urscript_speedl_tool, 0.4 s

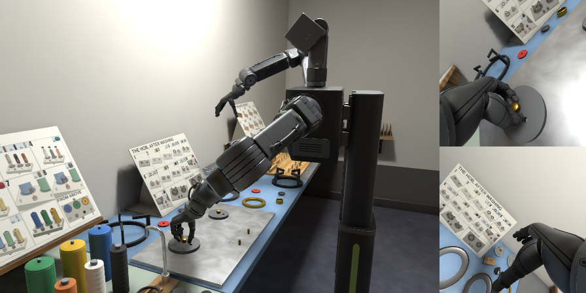R 33 186 1556, 0 100 0, -93 0 36, 81, tips 13 -10 103, 18 89 104, 3 89 105, -11 90 102, -24 88 86. L -114 517 977, 1 100 -1, 85 -2 -53, 21, tips 13 -22 104, 20 -56 105, 5 -57 105, -8 -34 55, -18 -32 50. Base. Camera 555, 0 21 98, 100 0 0

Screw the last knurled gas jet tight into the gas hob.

speedl(in_tool([-0.001, 0.001, 0.000, 0.00, 0.00, 0.00]), a=5) # right
rq_move(0) # right
set_thumb([0.000, 0.000, 0.000]) # right
set_index([0.000, 0.000, 0.000]) # right
set_middle([0.000, 0.000, 0.000]) # right
set_ring([0.000, 0.000, 0.000]) # right
set_little([0.000, 0.000, 0.000]) # right
speedl(in_tool([0.000, -0.002, -0.001, 0.02, 0.00, -0.93]), a=5) # left
rq_move(189) # left
set_thumb([0.000, 0.000, 0.000]) # left
set_index([0.000, 0.000, 0.000]) # left
set_middle([0.000, 0.000, 0.000]) # left
set_ring([0.000, 0.000, 0.000]) # left
set_little([0.000, 0.000, 0.000]) # left
set_base([0.000, 0.000, 0.000])
